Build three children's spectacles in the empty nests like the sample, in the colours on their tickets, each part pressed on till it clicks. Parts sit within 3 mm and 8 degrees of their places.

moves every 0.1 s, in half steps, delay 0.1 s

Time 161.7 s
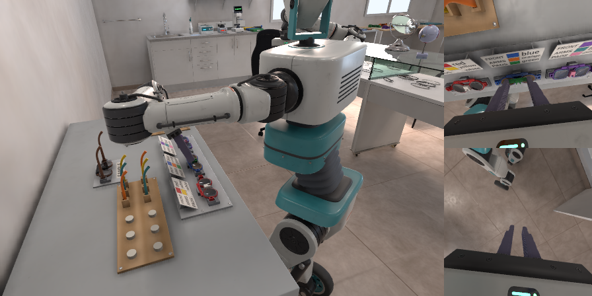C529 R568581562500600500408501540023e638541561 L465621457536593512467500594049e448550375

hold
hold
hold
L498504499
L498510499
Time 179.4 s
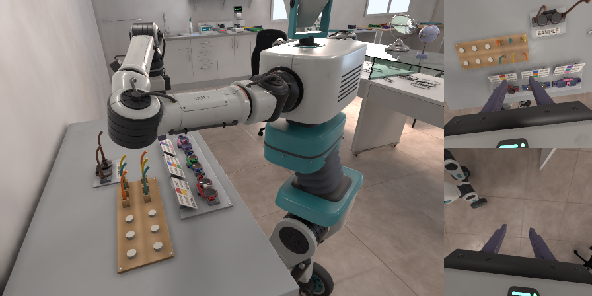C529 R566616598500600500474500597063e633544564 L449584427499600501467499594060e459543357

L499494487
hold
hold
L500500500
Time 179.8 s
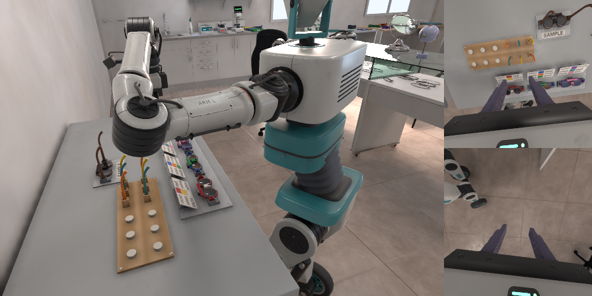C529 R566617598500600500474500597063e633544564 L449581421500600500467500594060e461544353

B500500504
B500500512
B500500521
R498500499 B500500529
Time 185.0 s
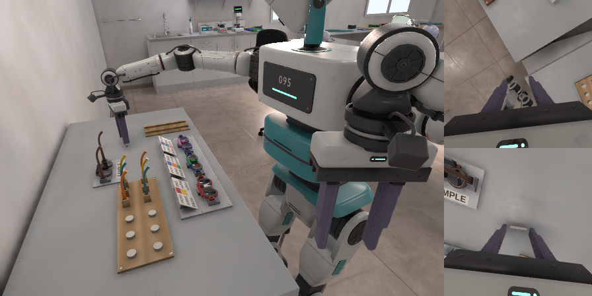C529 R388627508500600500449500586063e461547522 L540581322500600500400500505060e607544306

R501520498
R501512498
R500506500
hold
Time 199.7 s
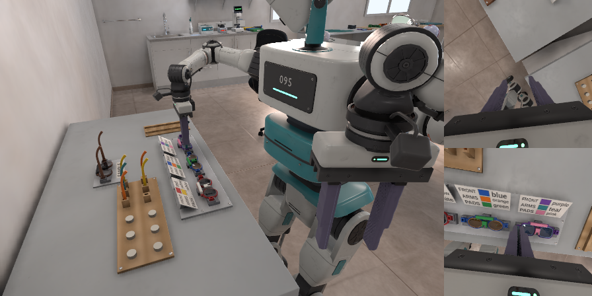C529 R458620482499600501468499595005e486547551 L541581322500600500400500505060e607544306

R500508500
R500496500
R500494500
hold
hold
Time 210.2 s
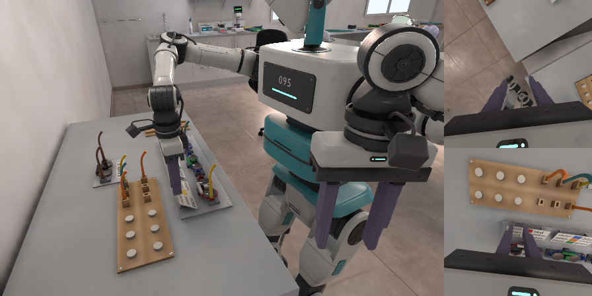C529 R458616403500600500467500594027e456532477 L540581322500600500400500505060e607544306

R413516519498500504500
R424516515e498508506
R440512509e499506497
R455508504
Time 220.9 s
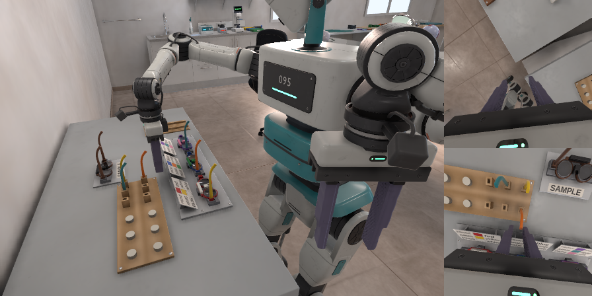C529 R439620436498600499466500594027e457535508 L540581322500600500400500505060e607544306

hold
hold
R476510490499502502500e496498483
R453518482
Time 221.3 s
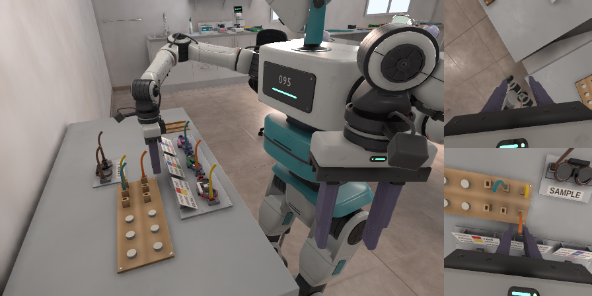C529 R438621436497600499466500594027e457535508 L540581322500600500400500505060e607544306

R451516481
R461508485
R480502491
R494500498
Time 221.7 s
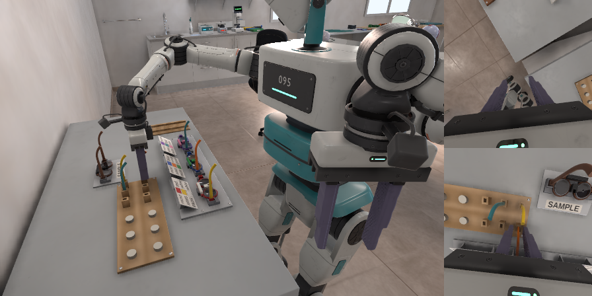C529 R428623433497600499467500594027e456537502 L540581322500600500400500505060e607544306

hold
R498500499500500500473
hold
R500500500
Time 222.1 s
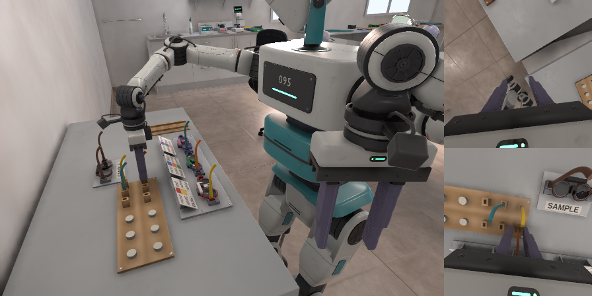C529 R428623432497600499467500594027e456537501 L540581322500600500400500505060e607544306

hold
hold
hold
hold
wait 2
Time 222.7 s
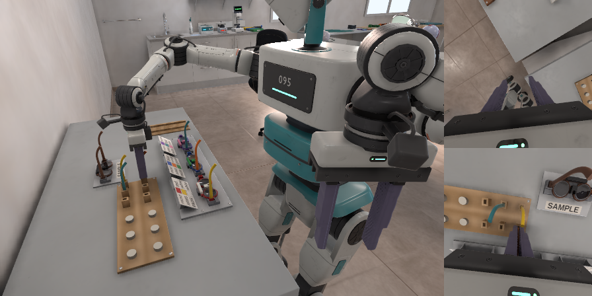C529 R428623432497600499467500594005e456537501 L540581322500600500400500505060e607544306

hold
R500474500
R500450500
R503452503
R509466510
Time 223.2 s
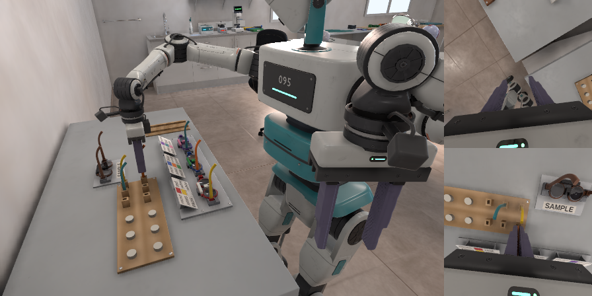C529 R428616433497600499467500594005e456534502 L540581322500600500400500505060e607544306

R517476522
R528482536
R545486556
R557490570501500498500
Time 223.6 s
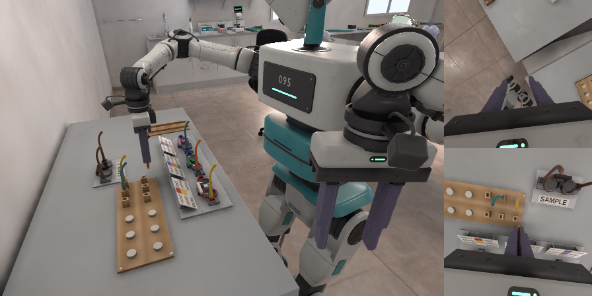C529 R433611439496600499467500594005e458532508 L540581322500600500400500505060e607544306

R563494577502500496500e533500580
R562500579502500494500e538506579
R563506577e541516576
R561512576
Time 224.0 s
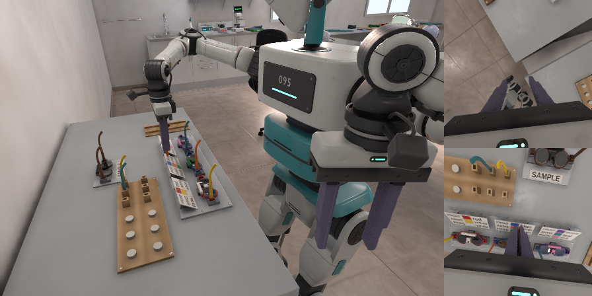C529 R447611456498600499467500594005e466533526 L540581322500600500400500505060e607544306

R553514569502500496500
R545512556
R538512544
R527512533
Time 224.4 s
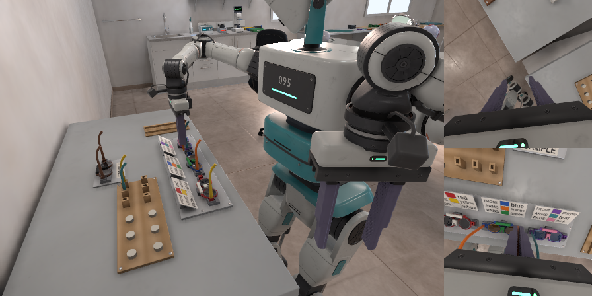C529 R458613470499600499467501594005e476540542 L540581322500600500400500505060e607544306

R514508519
hold
R500500500
hold
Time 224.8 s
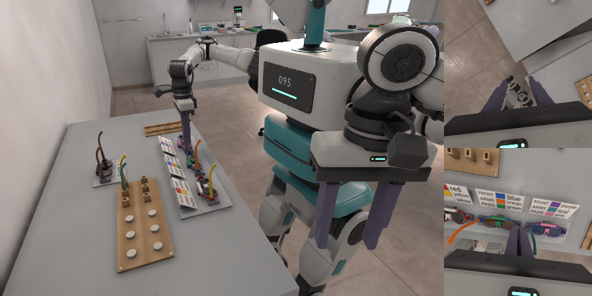C529 R461615473500600500467500594005e480542546 L540581322500600500400500505060e607544306

R500502500
R500508500
R501516503502502501500
R501518503
R500518500
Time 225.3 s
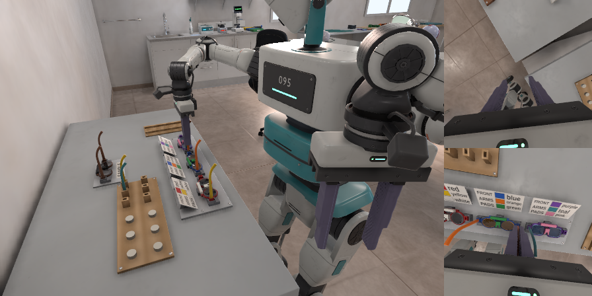C529 R461617473500600500467500595005e480543546 L540581322500600500400500505060e607544306

R500514500
R500510500
hold
hold
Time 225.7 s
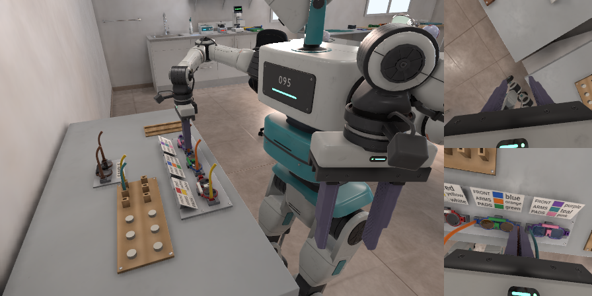C529 R461620473500600500468499595005e479543546 L540581322500600500400500505060e607544306

hold
R500508500
R500514500
R500518500
R500522500499500497500
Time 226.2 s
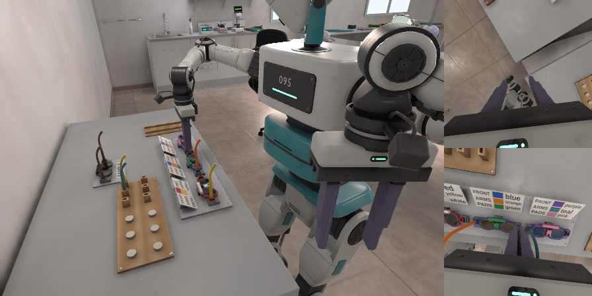C529 R461620473499600500468499595005e479543546 L540581322500600500400500505060e607544306

R500524500
R500522500
R500508500
R500496500
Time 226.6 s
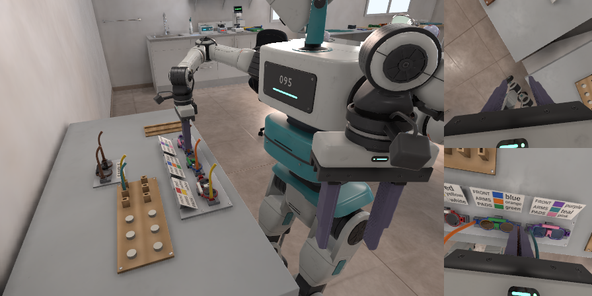C529 R461620473500600500467500595005e479543545 L541581322500600500400500505060e607544306

R500494500
hold
hold
R500498500
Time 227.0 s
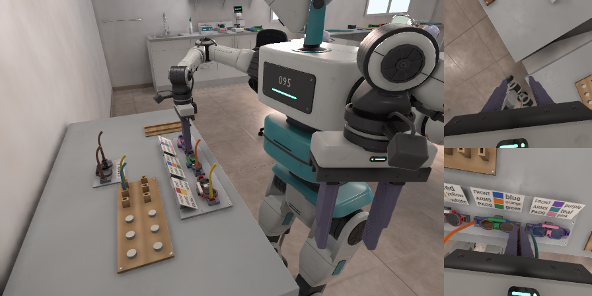C529 R461619473500600500468500595005e479544546 L540581322500600500400500505060e607544306

hold
R500502500
R500506500500500500513
hold
R500502500
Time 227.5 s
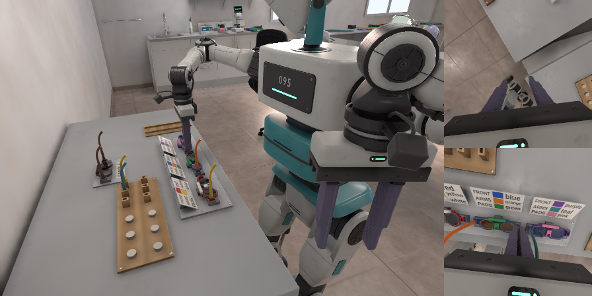C529 R461620473500600500468500595005e479544546 L540581322500600500400500505060e607544306

hold
R500498500
R496490498
R489482495
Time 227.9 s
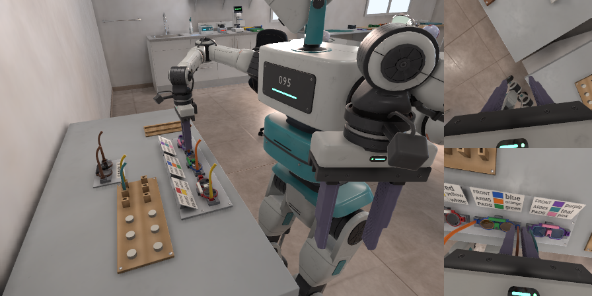C529 R461620473500600500468500595018e479544546 L540581322500600500400500505060e607544306

R473484486e484482482
R456492477e472474468
R438496458
R426496440499500502509
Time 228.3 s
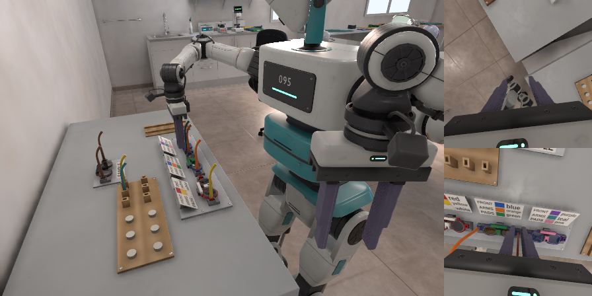C529 R451617468500600500468500595018e473539539 L540581322500600500400500505060e607544306

R426496425498500504500
R434500415
R441508409498500504500e455482407
R445514411
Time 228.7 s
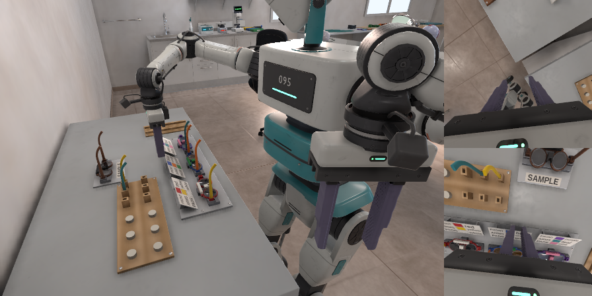C529 R438616452499600500468500595022e464535525 L540581322500600500400500505060e607544306

R450514418498498504500
R456514429
R463512445
R472510460
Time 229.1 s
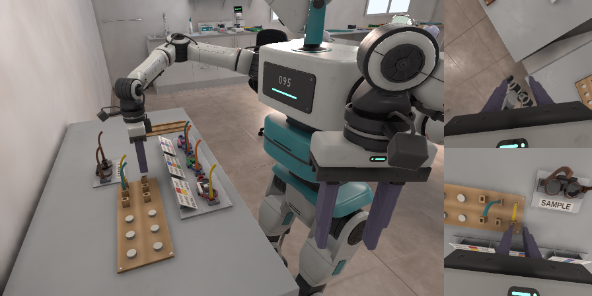C529 R427619435498600500467500594027e457535505 L540581322500600500400500505060e607544306

R483504478
hold
hold
hold
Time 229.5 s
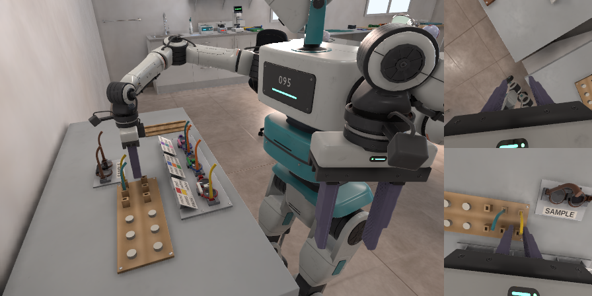C529 R424620431498600499467500594027e455536498 L540581322500600500400500505060e607544306

hold
hold
R475510493
R451520483499502502500
R451518483
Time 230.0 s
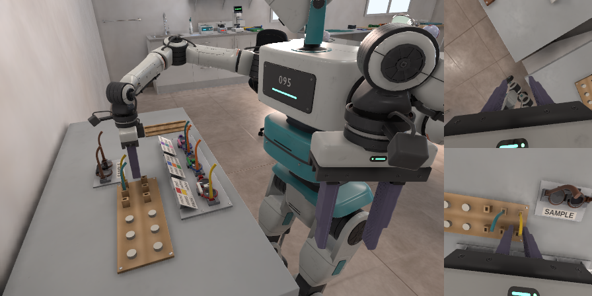C529 R422621430497600499467500594027e455537497 L540581322500600500400500505060e607544306

R462508486
R480502491
R493500497
hold
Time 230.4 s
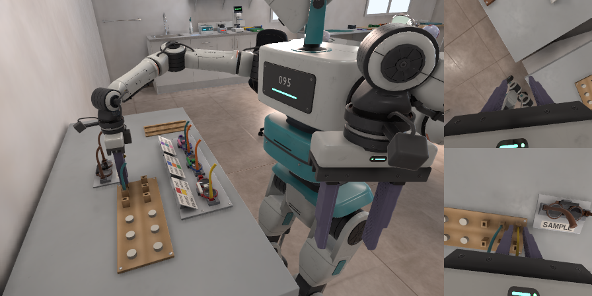C529 R414623427497600499468500595027e454540491 L540581322500600500400500505060e607544306

R500500500500500500473
hold
R500500500
hold
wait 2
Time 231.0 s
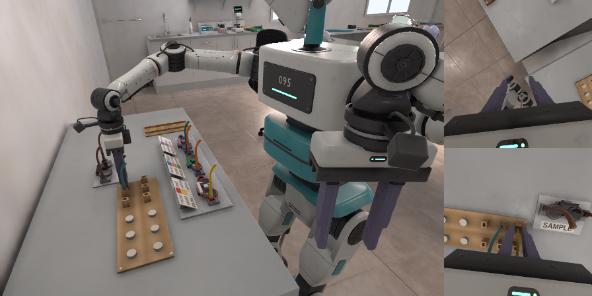C529 R413623427497600499468500595005e454540490 L540581322500600500400500505060e607544306

hold
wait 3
R500474500
R500450500
R504452500
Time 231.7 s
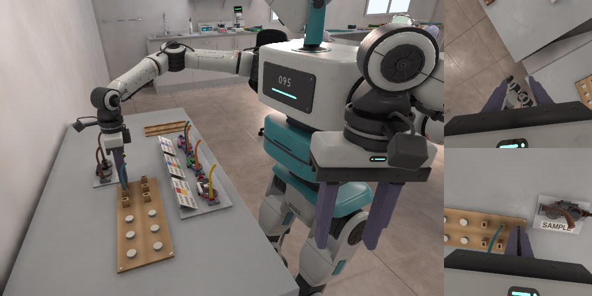C529 R413621427497600499468500595005e454539491 L540581322500600500400500505060e607544306

R510466502
R523478503
R540488504
R565492506e508476532
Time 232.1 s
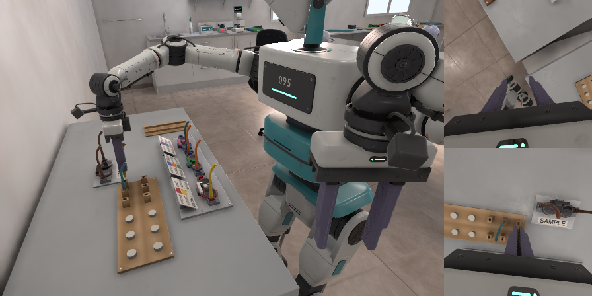C529 R417613428497600499468500595005e455535495 L540581322500600500400500505060e607544306

R588492507e509474534
R598490509502500496500
R598492509
R598494509
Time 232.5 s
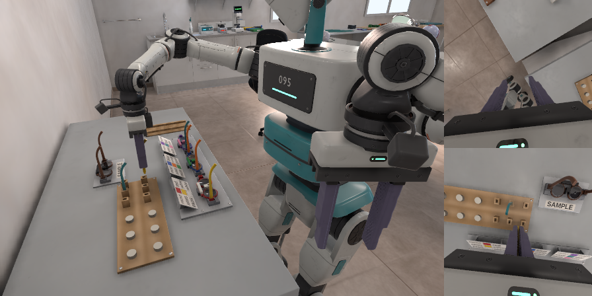C529 R434611429497600499468500595005e457530501 L540581322500600500400500505060e607544306

R598498509502500496500
R598504509
R596512509502500496500
R584512508500500496500e503492499
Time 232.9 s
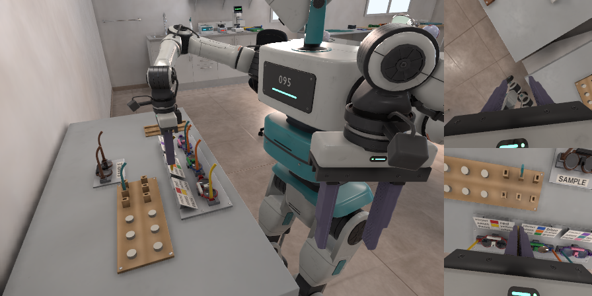C529 R456611431498600500468499595005e458528505 L540581322500600500400500505060e607544306

R571512507
R557512505
R542514503
R523508501501500498500
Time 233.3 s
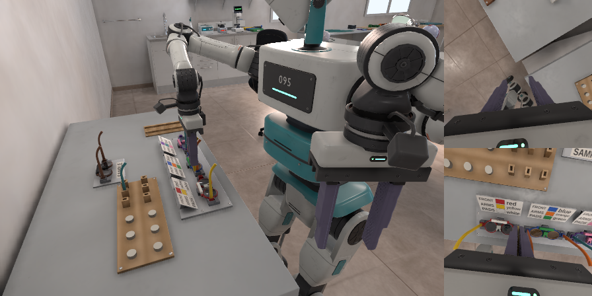C529 R472614433499600500468500595005e459527505 L540581322500600500400500505060e607544306

hold
hold
hold
R500510500
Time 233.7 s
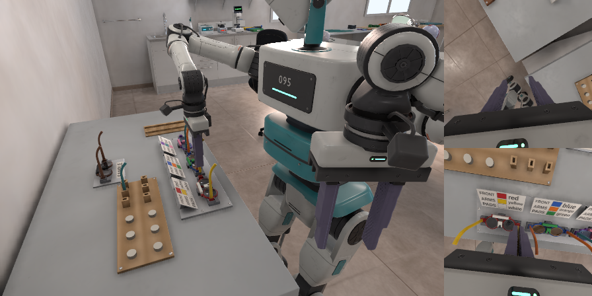C529 R475615433500600500468500595005e458527504 L540581322500600500400500505060e607544306

R500518500
R499518502
R499516502
R500514500
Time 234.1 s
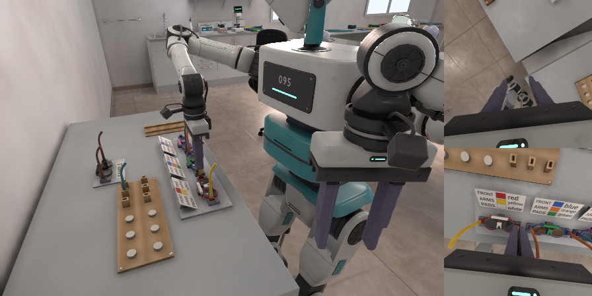C529 R475618433500600500468500595005e458529503 L540581322500600500400500505060e607544306

R501510498
hold
R500502500
hold
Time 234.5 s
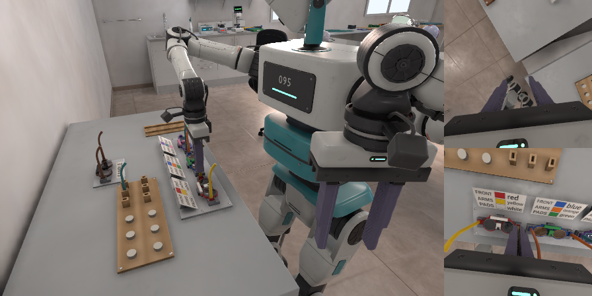C529 R475620433500600500468500595005e457530503 L540581322500600500400500505060e607544306

hold
R500506500
R500514500
R500520500
R500524500
R500524500
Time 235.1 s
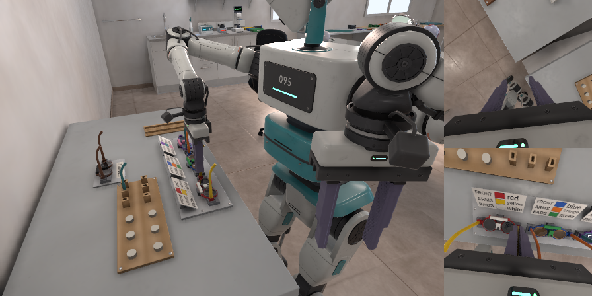C529 R475620433499600500468500595005e457530503 L540581322500600500400500505060e607544306

R500522500
R500510500
R500496500
R500494500
hold
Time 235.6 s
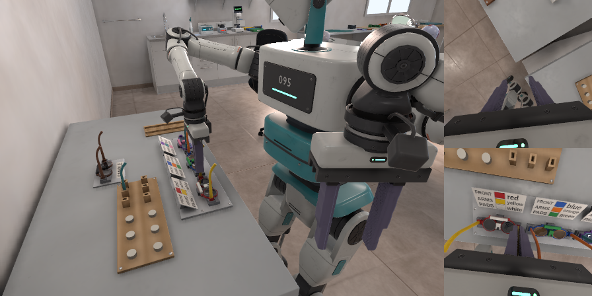C529 R475620433500600500468500595005e457530503 L540581322500600500400500505060e607544306

hold
R500498500
hold
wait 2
R500504500
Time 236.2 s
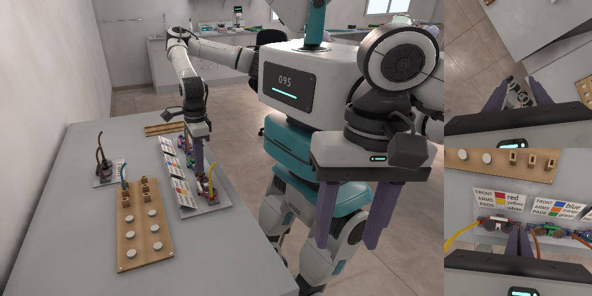C529 R475619433500600500468500595005e458530503 L540581322500600500400500505060e607544306

R500506500500500500513
hold
R500502500
hold
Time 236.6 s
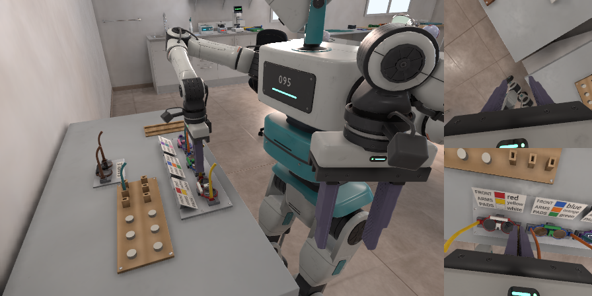C529 R475620433500600500468500595005e457530503 L540581322500600500400500505060e607544306

hold
hold
R500498500
R496490498
R490482498
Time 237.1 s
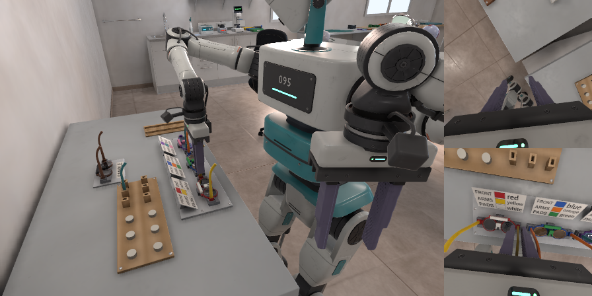C529 R475620433500600500468500595018e457530503 L540581322500600500400500505060e607544306

R478486495e504488500
R465492489
R442494482
R421494477499498502509
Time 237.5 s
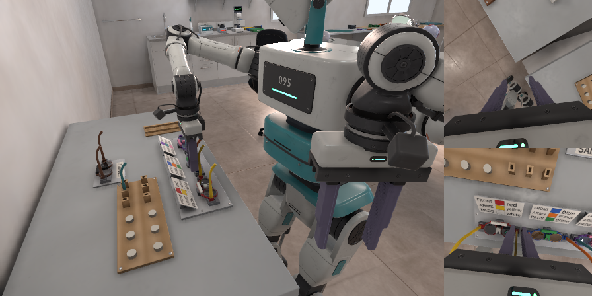C529 R469617431500600500468500595018e458529503 L540581322500600500400500505060e607544306

R411498475
R409502474498500504500
R407508473
R411514475498500504500
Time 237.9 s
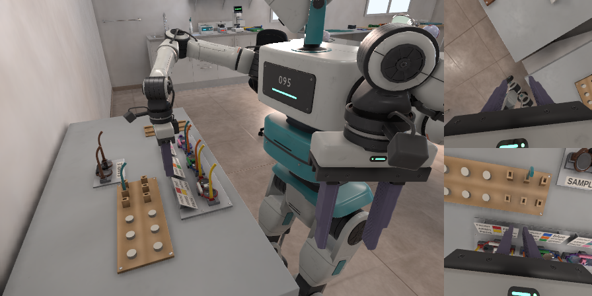C529 R449617426499600499467500594027e457531500 L540581322500600500400500505060e607544306

R421516477
R433514480e496506468
R446510483e497504471
R460506487498500504500e497510481
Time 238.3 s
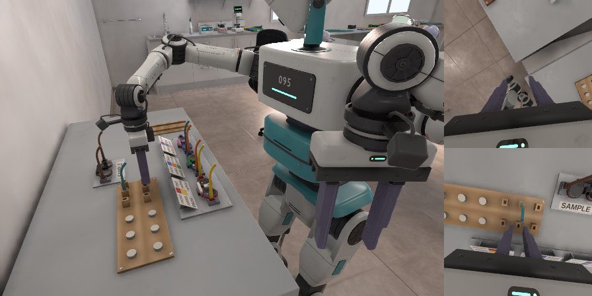C529 R432620421498600499467500594027e455535492 L540581322500600500400500505060e607544306

R478506495
R492502499
hold
hold
R476510490
